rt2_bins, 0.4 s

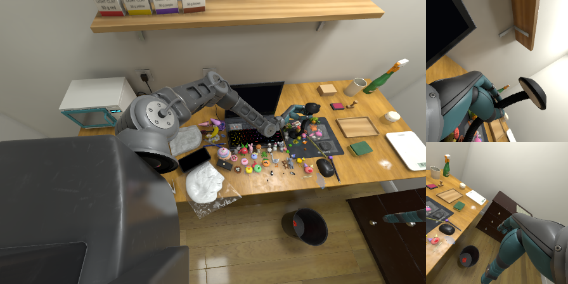R 609 38 391, 0 0 -100, 100 0 0, 96, tips 15 -12 123, 21 106 124, 4 106 125, -13 107 122. L 671 494 158, 95 -29 11, -28 -96 -4, 13, tips 15 -30 124, 21 -58 126, 4 -58 125, -13 -56 122. Base. Camera 164 63 760, 3 46 -89, 100 -7 0

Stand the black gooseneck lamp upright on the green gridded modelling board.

0 128 128 158 128 128 128 0 128 128 128 128 128 128 128 128 128 128 128 128 128 128 158 128 128 128 255 128 128 128 128 128 128 128 128 128 128 128 128 128 128 128
